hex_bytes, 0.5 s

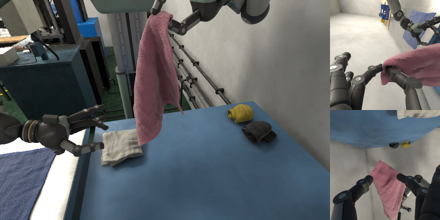R -189 348 328, 97 23 11, -11 0 99, 50, tips 0 -35 145, 23 102 130, 0 33 147, -23 102 129. L -8 57 365, -85 21 -48, 19 98 10, 1, tips 0 9 145, 23 -78 145, 0 -9 148, -23 -77 145. Base. Camera 1378, -1 62 78, 100 2 0

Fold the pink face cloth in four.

8008008008008008009A1800800800800800800800800800800800800800800800800800800FFF800800800800800800800800800800800800800800800
